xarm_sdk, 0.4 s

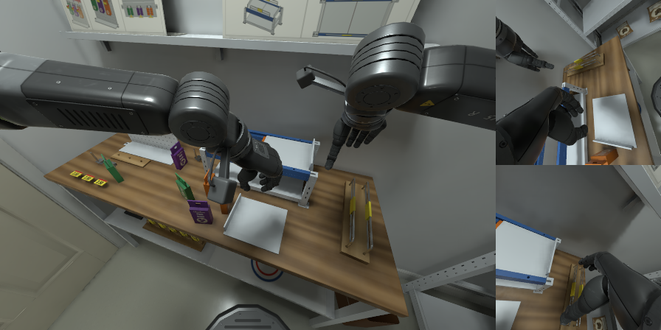R 442 -218 272, 0 0 -100, 77 -64 0, 96, tips 15 -12 123, 21 106 124, 4 106 125, -13 107 122, -28 104 102. L 375 -20 224, 21 14 -97, -18 98 10, 24, tips 15 -27 124, 21 -66 125, 4 -66 125, -13 -67 122, -28 -69 109. Base. Head 0 37. Camera 130 -2 521, 73 0 -68, 0 -100 0
right.set_servo_cartesian([442.3, -218.4, 272.1, 179.9, 0.2, 50.4])
right.set_gripper_position(850)
right.move_thumb(15.0, -12.0, 123.1)
right.move_index(21.1, 105.7, 124.2)
right.move_middle(4.0, 106.3, 125.3)
right.move_ring(-12.5, 106.7, 121.6)
right.move_little(-28.1, 104.4, 102.2)
left.set_servo_cartesian([375.5, -20.0, 223.8, 173.9, 13.1, -170.7])
left.set_gripper_position(214)
left.move_thumb(15.2, -27.0, 124.2)
left.move_index(20.8, -66.1, 125.3)
left.move_middle(4.0, -66.2, 125.0)
left.move_ring(-12.8, -66.9, 121.6)
left.move_little(-27.5, -69.0, 109.3)
base.move(0.0, 0.0, 0.0)
head.move(0.0, 37.2)

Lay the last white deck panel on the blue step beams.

right.set_servo_cartesian([442.8, -218.0, 271.9, 179.9, 0.3, 50.4])
right.move_thumb(14.9, -12.0, 123.1)
right.move_middle(3.9, 106.3, 125.3)
left.set_servo_cartesian([382.6, 22.4, 169.4, 168.3, 14.2, -190.8])
left.set_gripper_position(213)
left.move_thumb(15.4, -27.8, 124.3)
left.move_index(20.8, -65.3, 125.3)
left.move_little(-27.5, -69.3, 109.2)
